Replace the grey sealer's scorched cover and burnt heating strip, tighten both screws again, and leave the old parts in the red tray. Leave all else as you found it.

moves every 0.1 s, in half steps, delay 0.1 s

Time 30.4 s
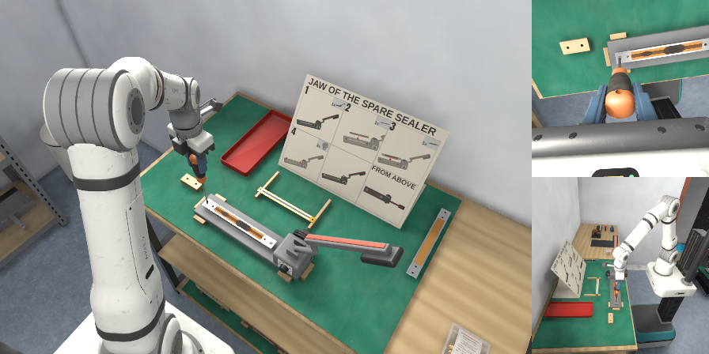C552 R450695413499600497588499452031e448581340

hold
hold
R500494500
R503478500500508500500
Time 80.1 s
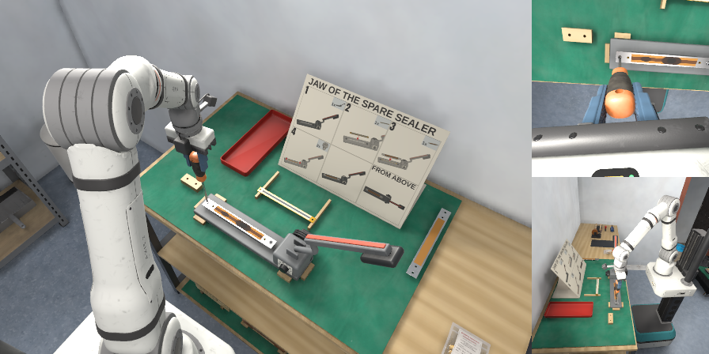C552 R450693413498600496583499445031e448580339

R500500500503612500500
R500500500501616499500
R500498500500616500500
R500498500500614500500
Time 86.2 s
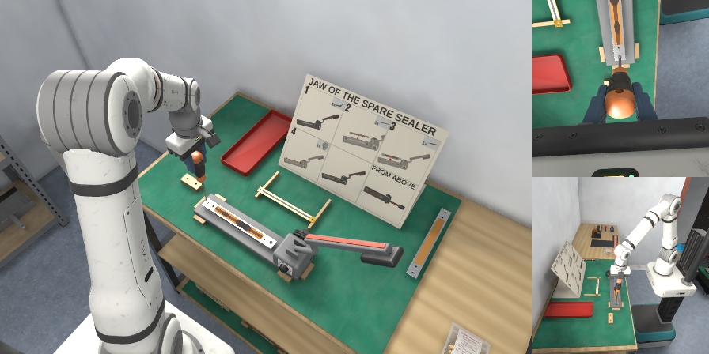C552 R450693413497600502425500434031e448579336

R500500500501616499500
R499500499500614500500
R500500500500616500500
R500498500500616500500
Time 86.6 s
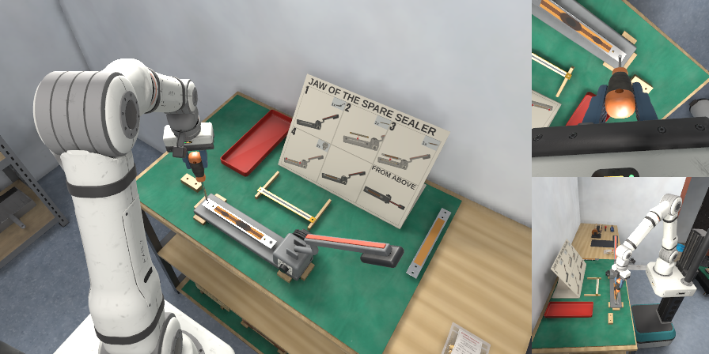C552 R450693413500600503401500514031e448579336

R500498500503616500500
R500500500503616500500
R501500499500614500500
R500500500500614500500
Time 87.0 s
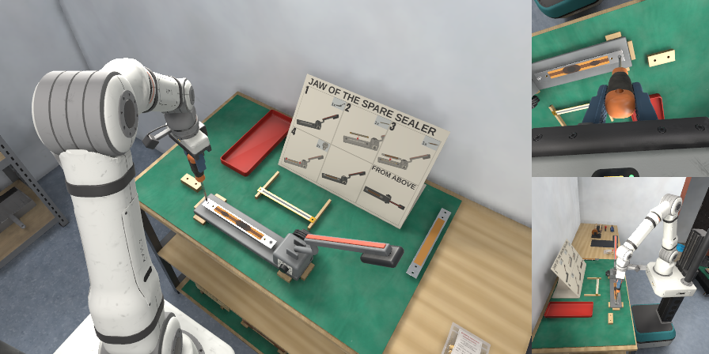C552 R450693413503600501457500590031e447579337

R500498500501616499500
R500498500501616499500
R500500500503608500500
R500508500501568501500
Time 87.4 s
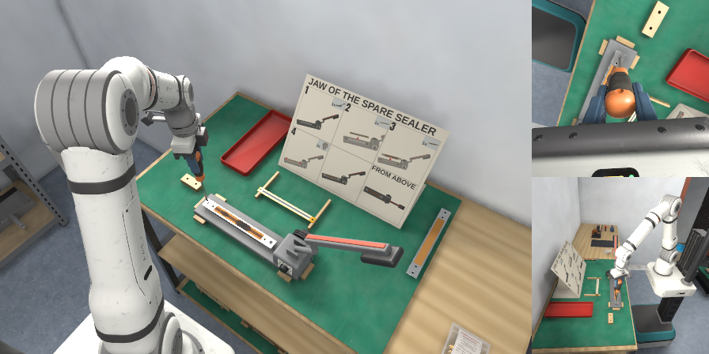C552 R450693413504600499530500595031e447580338

R499514499500516500500
R500512500500456500500
R500506500500408500500
R500506500499388501500
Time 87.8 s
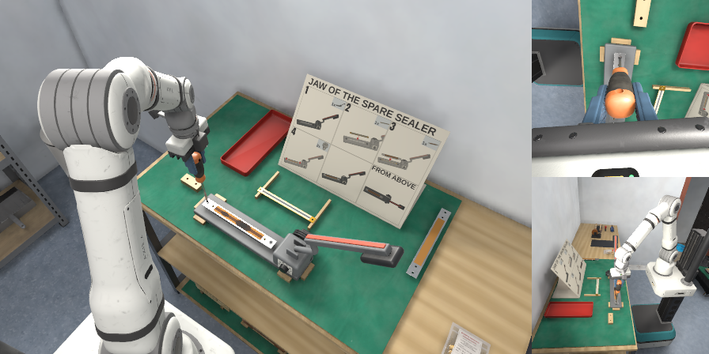C552 R450694413504600499526500596031e447580338

R500506500499384501500
R500506500499382501500
R500506500499382501500
R500506500500382500500
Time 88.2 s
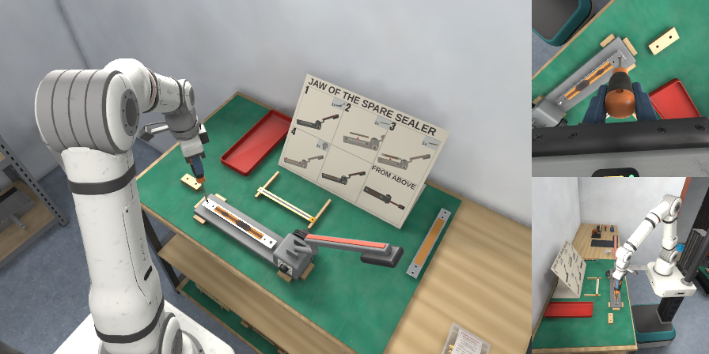C552 R450694413503600502444500583031e447579337

R500506500500382500500
R500506500499384499500
R499506501497384500500
R500506500497382500500
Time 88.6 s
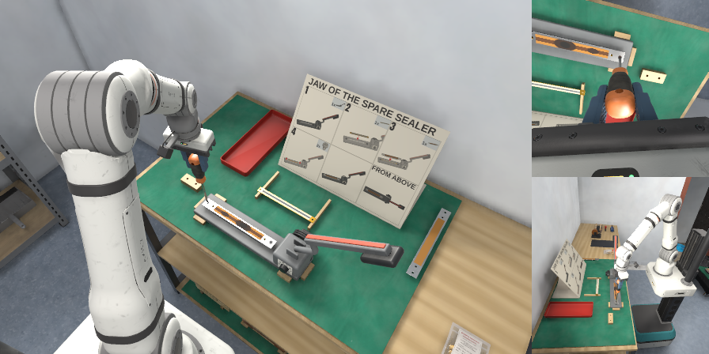C552 R450694413500600504401500511031e448579337

R499506499500382500500
R499506499500382500500
R500506500500382500500
R500506500499382501500
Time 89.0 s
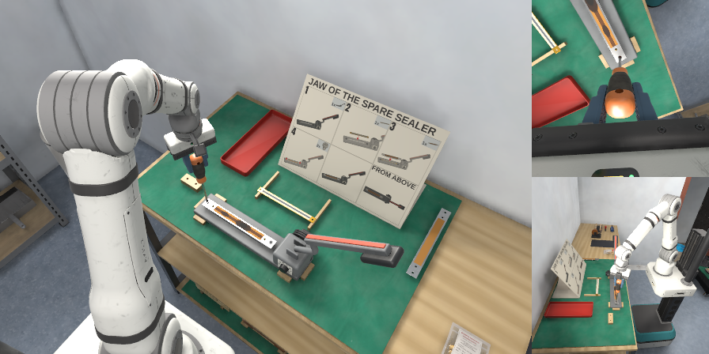C552 R450694413498600503428500430031e449579337

R500506500499384501500
R500506500500384500500
R500506500500382500500
R500506500500382500500
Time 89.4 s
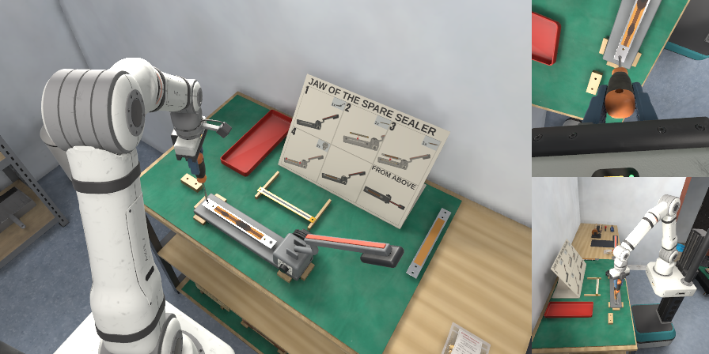C552 R450694413496600499506500400031e449580339

R500506500500382500500
R500506500500382500500
R500506500499390501500
R500506500500432500500
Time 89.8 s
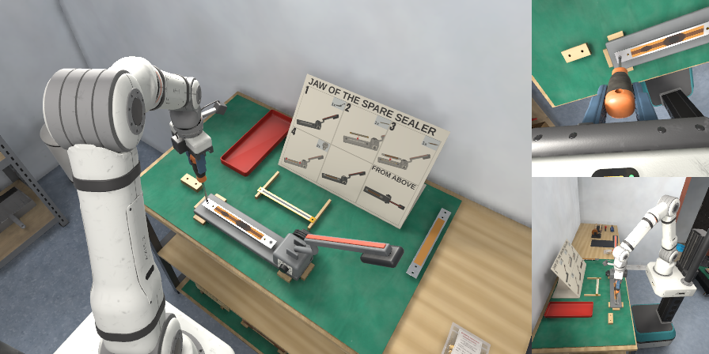C552 R450694413498600496585499448031e448580340

R500506500500474500500
hold
hold
R500496500
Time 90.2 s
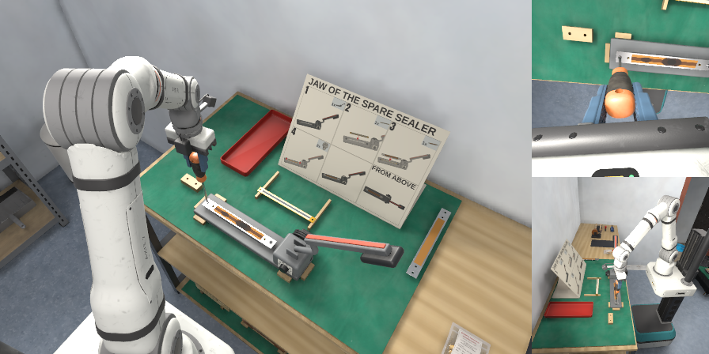C552 R450694413499600496591499458031e448580340

R500490500500508500500
R500490500500548500500
R500494500501590499500
R500498500501610499500
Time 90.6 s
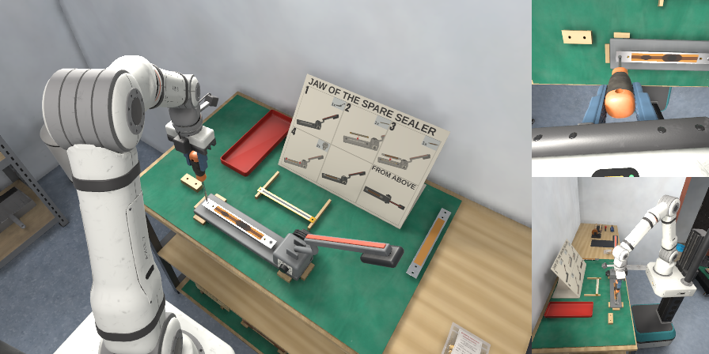C552 R450693413498600496577499437031e448580339

R500500500503616500500
R500500500501616501500
R500498500500614500500
R500498500500614500500
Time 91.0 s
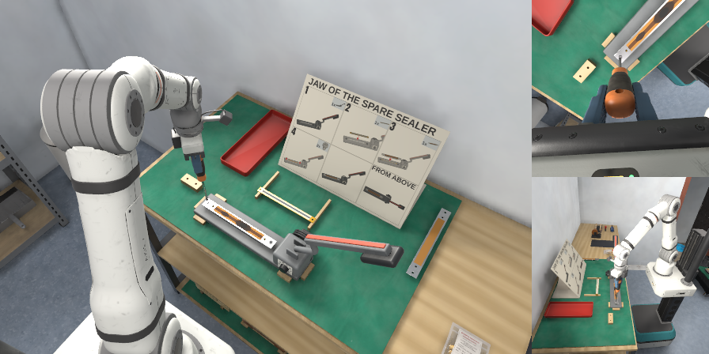C552 R450693413496600500502500400031e449579337

R499500499501616499500
R499500499501616499500
R500498500500616500500
R500498500500616500500
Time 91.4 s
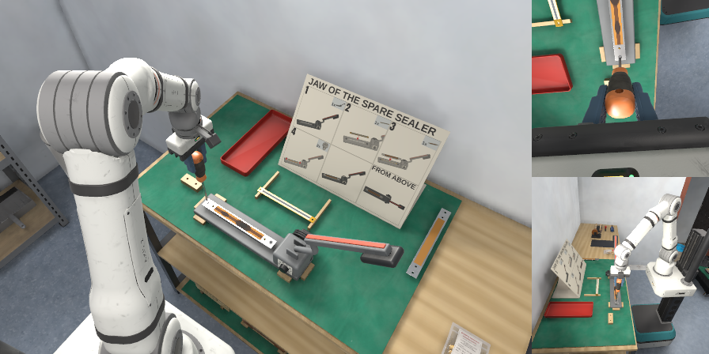C552 R450693413498600503425500434031e448579336

R500500500501614499500
R500500500503614500500
R500498500501616501500
R500498500500616500500
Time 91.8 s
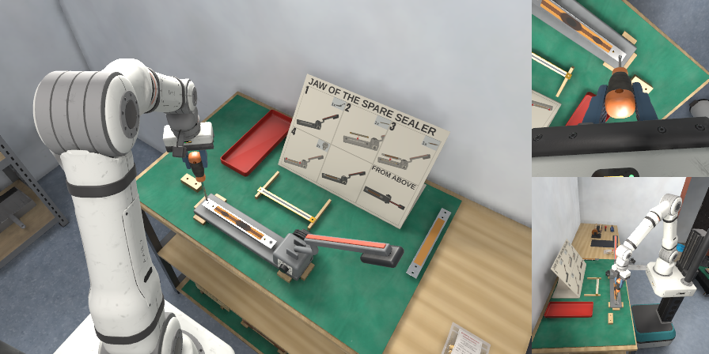C552 R450693413501600504401500514031e448579336

R500500500500616500500
R500500500501616499500
R501500499501616499500
R500500500503614500500
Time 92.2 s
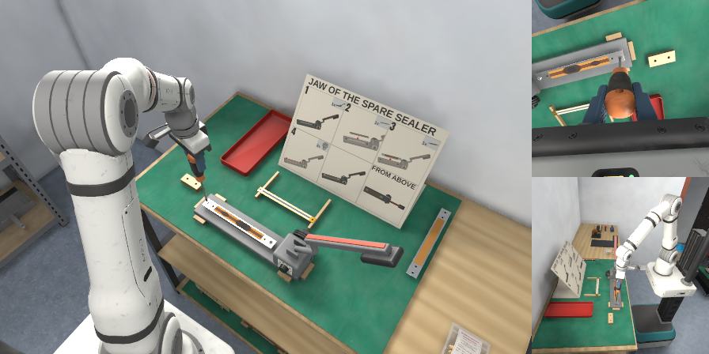C552 R450693413504600502447501585031e447579337

R500498500503614500500
R500498500501616501500
R500500500500608500500
R500508500500568500500
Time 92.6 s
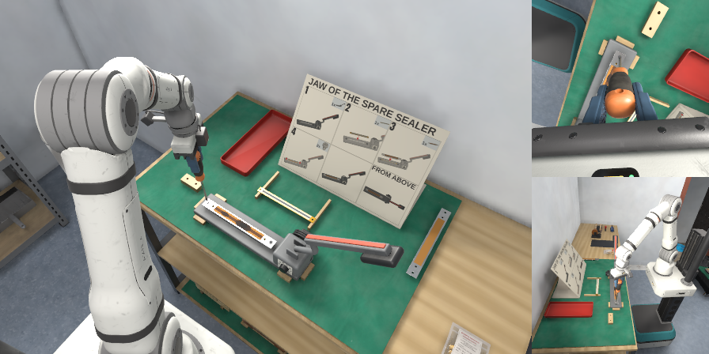C552 R450693413503600499530500595031e447580338

R500514500501516499500
R500512500500456500500
R500506500500408500500
R500506500500388500500
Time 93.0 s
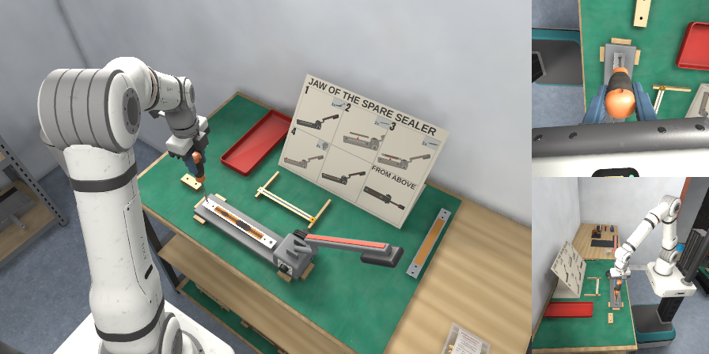C552 R450694413504600499526500596031e447580338

R500506500499384501500
R500506500499382501500
R500506500499382501500
R499506499500382500500
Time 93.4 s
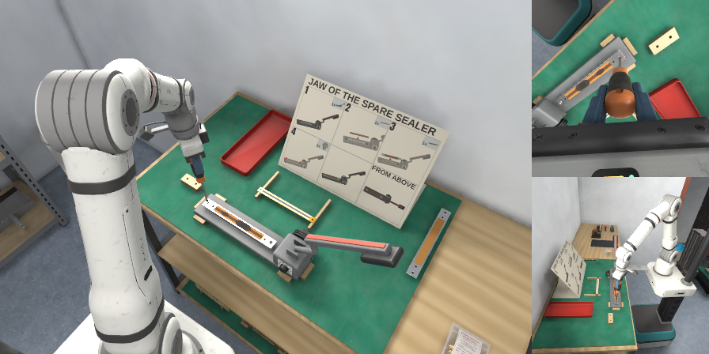C552 R450694413503600502444500583031e447579337

R499506499500382500500
R500506500497384500500
R500506500497384500500
R500506500499382501500
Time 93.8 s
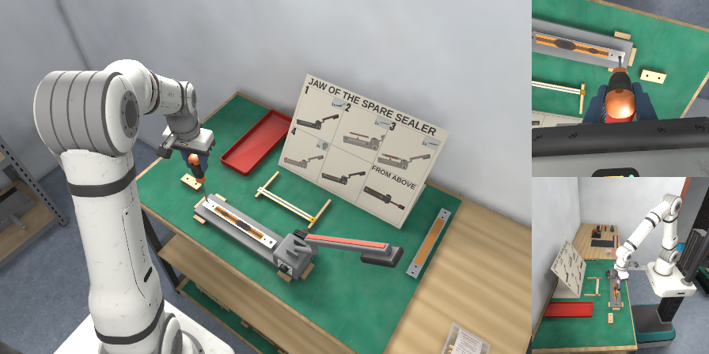C552 R450694413500600504400500500031e448579336

R499506499500382500500
R499506499499382499500
R500506500499382499500
R500506500499384501500
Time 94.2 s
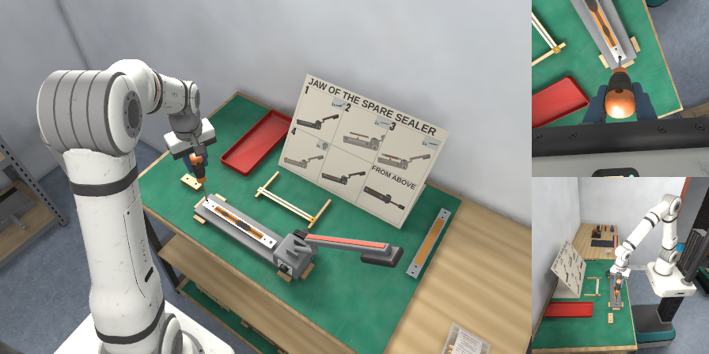C552 R450694413498600503428500430031e449579337

R500506500499384501500
R500506500500382500500
R500506500500382500500
R500506500500382500500
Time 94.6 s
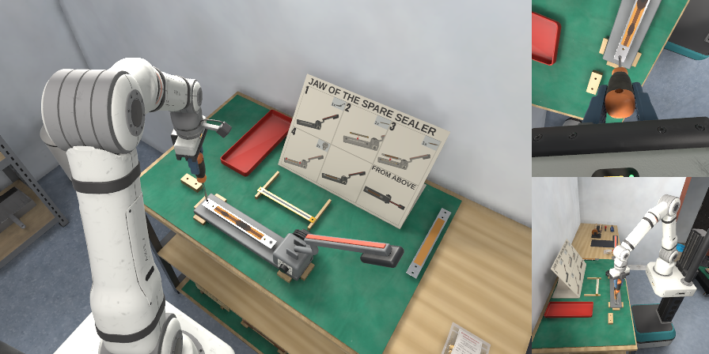C552 R450694413496600499506500400031e449580339

R500506500500382500500
R500506500500382500500
R500506500500390500500
R500506500500432500500
